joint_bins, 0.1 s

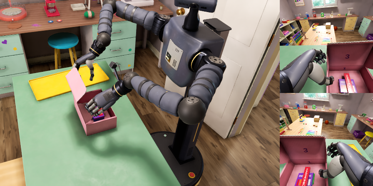R joints 101 54 -107 122 46 -55 115, 552 -131 1044, 18 49 -85, 95 -32 1, 64, tips 15 7 124, 20 93 123, 4 80 125, -13 79 122, -28 82 110. L joints 99 44 -105 121 44 -61 124, 548 74 1041, 18 -50 -85, -94 -33 0, 62, tips 15 -7 123, 20 -90 123, 4 -79 126, -13 -81 122, -28 -83 110. Torso joints 724. Base. Camera 780 917 1853, -36 -67 -64, -91 42 7

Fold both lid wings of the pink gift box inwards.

128 128 128 128 130 129 126 169 128 128 128 129 127 128 128 128 128 128 128 128 128 128 128 128 128 128 128 129 129 127 169 128 128 128 128 128 128 128 128 128 128 127 128 128 128 128 128 128 128 128
